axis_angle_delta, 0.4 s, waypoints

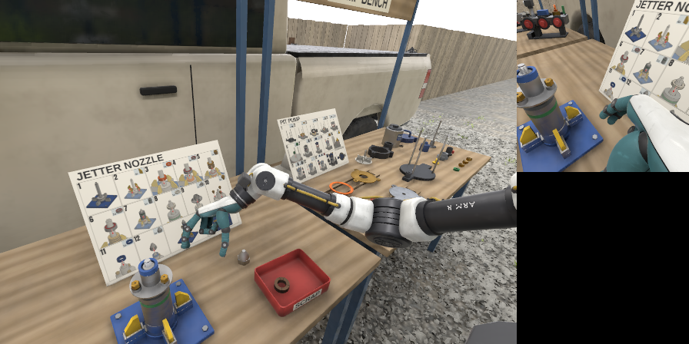R 573 -368 920, 13 62 -78, 98 -19 0, 81, tips 15 -1 124, 24 95 126, 6 95 125, -10 40 66, -22 39 60. Base. Camera 437 82 1377, 3 -88 -47, -100 -5 5

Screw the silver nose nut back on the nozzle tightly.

position: -5.9 -4.8 -2.0; rotation: -0.98 0.17 0.13 25.1; gripper: 8.1; thumb: 0.0 0.0 0.0; index: 0.0 0.0 0.0; middle: 0.0 0.0 0.0; ring: 0.0 0.0 0.0; little: 0.0 0.0 0.0
base: 0.0 0.0 0.0
